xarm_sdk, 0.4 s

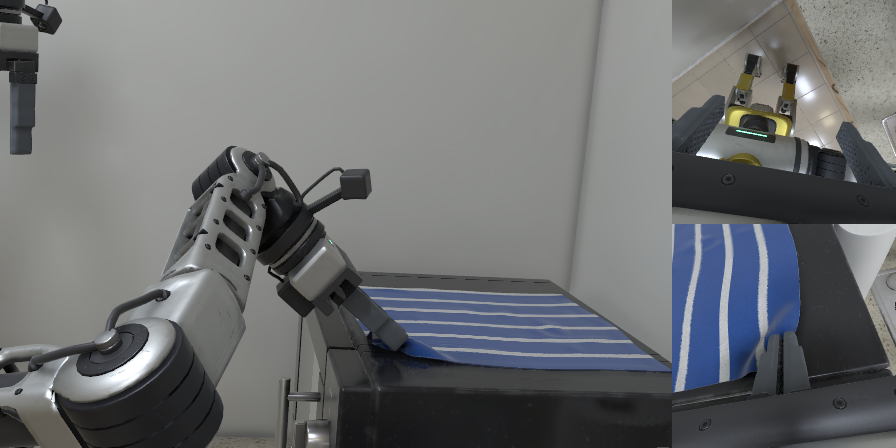R 452 -465 291, 54 -54 -65, -70 -71 0, 2. L 276 -42 443, 0 0 -100, 0 -100 0, 110. Camera -241 -927 536, 78 61 -17, 62 -78 7
right.set_servo_cartesian([452.0, -464.8, 291.4, -179.9, -49.8, -44.7])
right.set_gripper_position(19)
left.set_servo_cartesian([276.4, -42.1, 442.7, 179.9, 0.0, 0.0])
left.set_gripper_position(850)

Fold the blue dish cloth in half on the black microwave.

right.set_servo_cartesian([468.2, -464.6, 308.4, -179.8, -49.9, -44.7])
right.set_gripper_position(41)
left.set_servo_cartesian([276.2, -41.9, 442.8, 179.9, 0.0, 0.0])
